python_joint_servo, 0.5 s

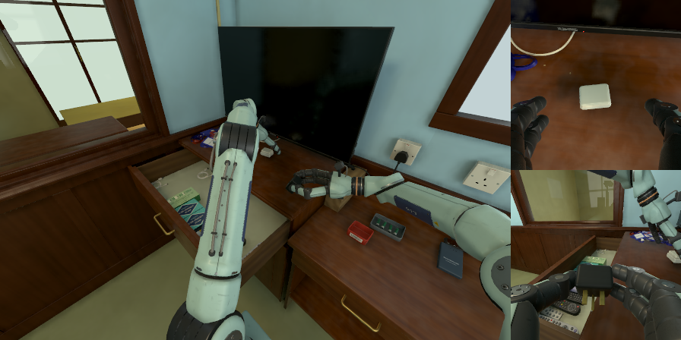R joints -27 60 7 68 39 74 -34, 539 353 330, -35 90 -25, 94 33 -12, 43, tips 0 -35 176, 15 30 178, -15 30 178. L joints 12 37 -43 58 18 62 27, 712 681 281, 53 9 -84, 17 -99 0, 145, tips 0 84 177, 15 -82 178, -15 -84 179. Torso joints 311. Camera 32 62 791, 57 58 -58, 71 -71 0
right.servo_j([-0.471, 1.042, 0.125, 1.188, 0.687, 1.295, -0.596])
right.gripper.move(0.043)
right.move_thumb(0.000, -0.035, 0.176)
right.move_index(0.015, 0.030, 0.178)
right.move_middle(-0.015, 0.030, 0.178)
left.servo_j([0.210, 0.647, -0.745, 1.018, 0.305, 1.077, 0.469])
left.gripper.move(0.145)
left.move_thumb(0.000, 0.084, 0.177)
left.move_index(0.015, -0.082, 0.178)
left.move_middle(-0.015, -0.084, 0.179)
torso.move(0.311)

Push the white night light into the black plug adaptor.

right.servo_j([-0.472, 1.040, 0.124, 1.187, 0.687, 1.296, -0.594])
right.gripper.move(0.028)
right.move_thumb(0.000, -0.014, 0.170)
right.move_index(0.015, 0.012, 0.173)
right.move_middle(-0.015, 0.012, 0.173)
left.servo_j([0.222, 0.722, -0.767, 0.967, 0.355, 1.055, 0.511])
left.gripper.move(0.113)
left.move_thumb(0.000, 0.070, 0.177)
left.move_index(0.015, -0.062, 0.178)
left.move_middle(-0.015, -0.065, 0.178)
torso.move(0.310)
